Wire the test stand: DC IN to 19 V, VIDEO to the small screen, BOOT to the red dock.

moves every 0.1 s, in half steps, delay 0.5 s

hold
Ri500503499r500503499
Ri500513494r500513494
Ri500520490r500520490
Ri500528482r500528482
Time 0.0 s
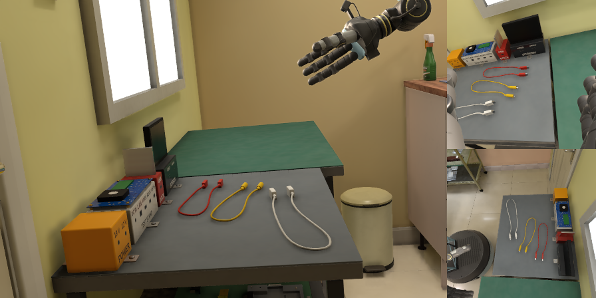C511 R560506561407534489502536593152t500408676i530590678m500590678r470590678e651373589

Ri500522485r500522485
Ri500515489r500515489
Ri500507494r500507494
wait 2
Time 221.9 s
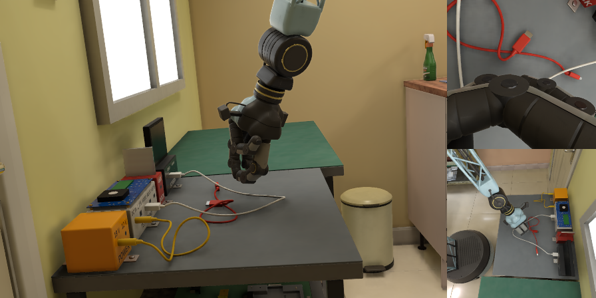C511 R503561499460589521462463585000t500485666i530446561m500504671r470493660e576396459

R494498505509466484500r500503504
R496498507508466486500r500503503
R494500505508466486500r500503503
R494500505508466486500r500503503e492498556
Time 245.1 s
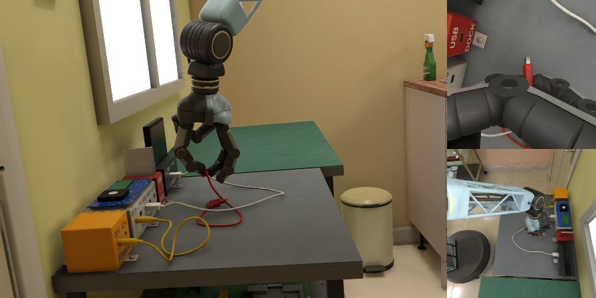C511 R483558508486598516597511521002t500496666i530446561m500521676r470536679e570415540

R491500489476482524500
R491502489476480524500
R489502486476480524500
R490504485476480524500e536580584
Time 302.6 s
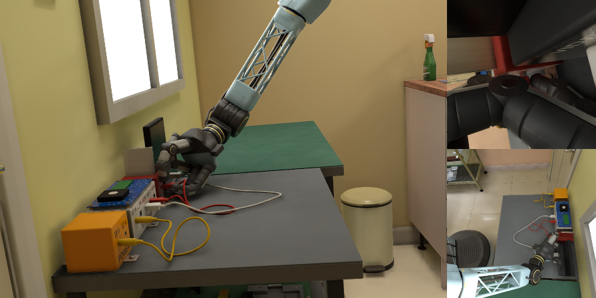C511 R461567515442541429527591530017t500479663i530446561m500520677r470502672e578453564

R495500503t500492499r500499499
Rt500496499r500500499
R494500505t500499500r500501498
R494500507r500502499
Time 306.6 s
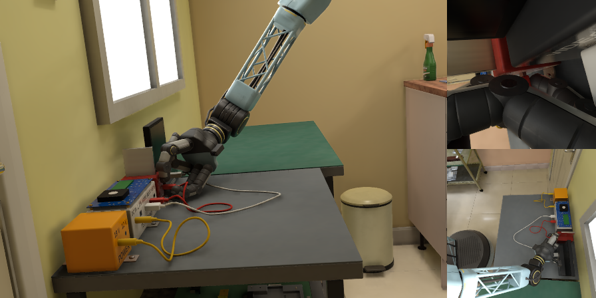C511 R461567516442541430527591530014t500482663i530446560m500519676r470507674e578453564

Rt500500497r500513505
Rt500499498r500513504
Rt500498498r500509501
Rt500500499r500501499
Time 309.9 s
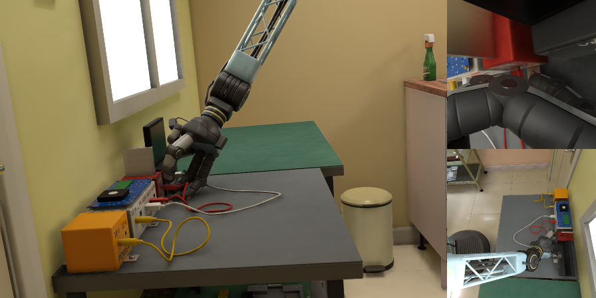C511 R465567518443568454523567571015t500480665i530446561m500519678r470526680e577432560

R508494494532498503500e492480483
R509496490532496503500e483472466
R509496492532498503500e477464451
R507496490531498501500e472462440
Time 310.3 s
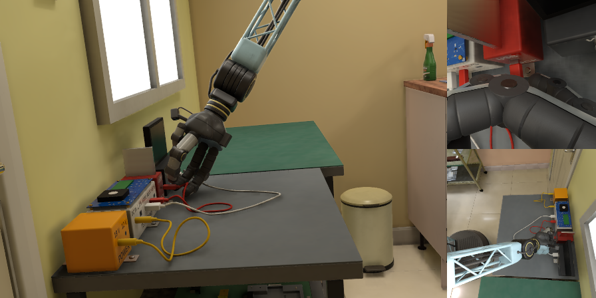C511 R467566518442575468521552583015t500480666i530446561m500519678r470519678e581430566

R505498491531498501500e471468437
R505500489527498502500e473478442
R503500488522500502500e479484452
Re486492469
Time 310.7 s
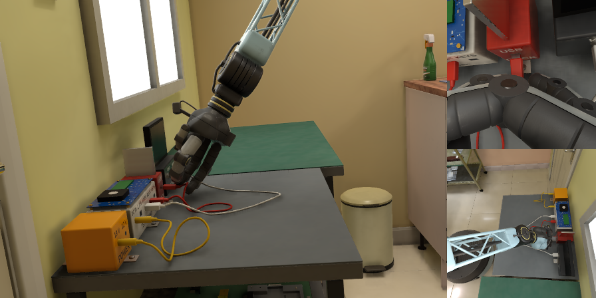C511 R469565517441579484518532593015t500480666i530446561m500519678r470519678e580426564

R501500496504500499500
hold
hold
Rt500507500m500508500r500507500
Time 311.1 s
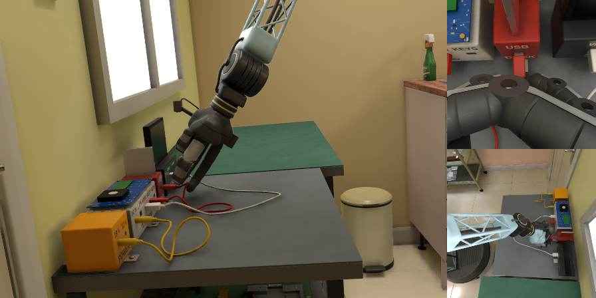C511 R470564515439579502515510598015t500480666i530446561m500519678r470519678e575420552

hold
Rm500508500r500507500
Rm500505500r500508500
hold
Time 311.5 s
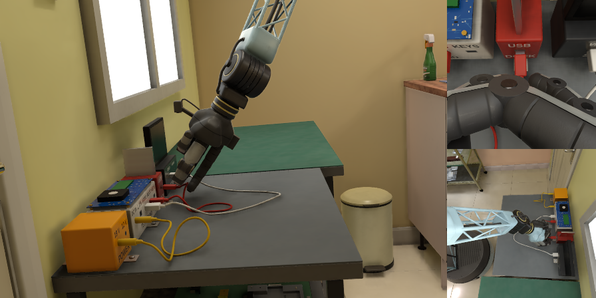C511 R470564515439579505516506599015t500480666i530446561m500519678r470519678e573419548

Rr500504500
hold
hold
hold
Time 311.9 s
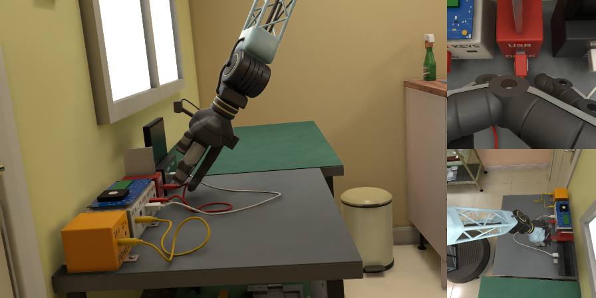C511 R470564515439579505516506599017t500486666i530446561m500527678r470525678e573419548

R500508494
R501516488
R502520486e494524500
R501516488e496520501
R500510494e498514501
hold
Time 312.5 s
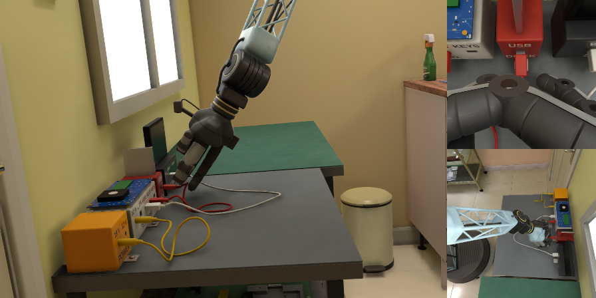C511 R470564514439579505516506599018t500487666i530446561m500529678r470530678e573419548

hold
hold
R498500508
R492498512r500499500
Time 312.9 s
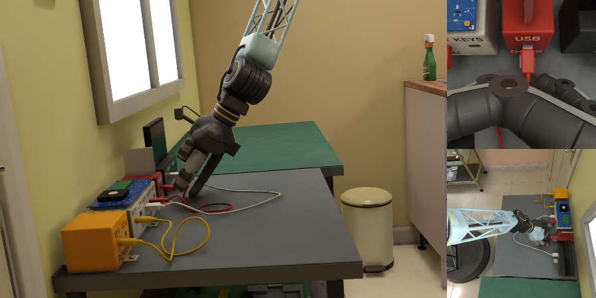C511 R470568512439579505516506599018t500487666i530446561m500529678r470530678e572423548

R483498514
R479500506e488498476
R484502497e487492467
R492502491r500501500e489496474
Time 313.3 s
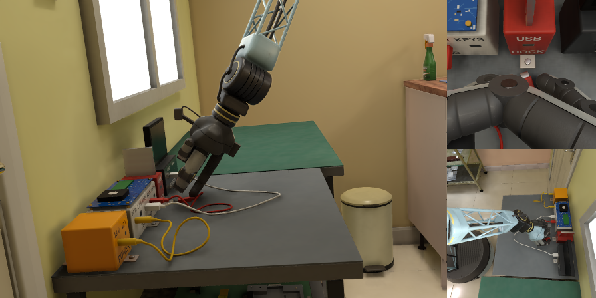C511 R470568512440579505516506599018t500487666i530446561m500529678r470531678e572423548

R503502490
R508502488
R510502486
R511502484r500498500
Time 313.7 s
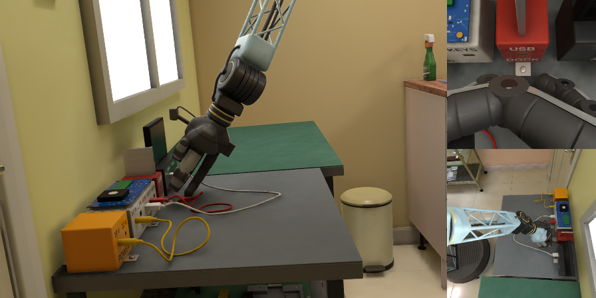C511 R467568514439579505516506599018t500487666i530446561m500529678r470530678e571423546

R508502486r500497500
R506502487r500496500
R505502489r500495500
R506498493501502498500r500494500
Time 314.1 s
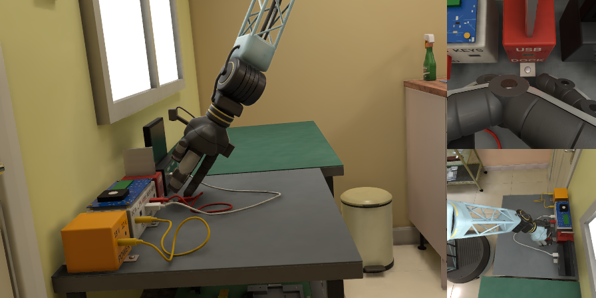C511 R467568512439579505515506599018t500487666i530446561m500529678r470532678e570421542

R509488498502508494500
R514480502505514491500r500499500
R521480500506522487500r500503500
R526488495509526484500r500504500e485460410
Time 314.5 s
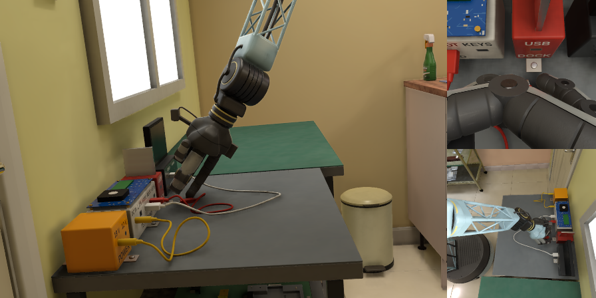C511 R469568509439579505516506599018t500487666i530446561m500529678r470531678e569421542

R530494490510528482500e486470412
R533496489510528480500e488484428
R534496491509524484500r500501500
R533498493506516487500
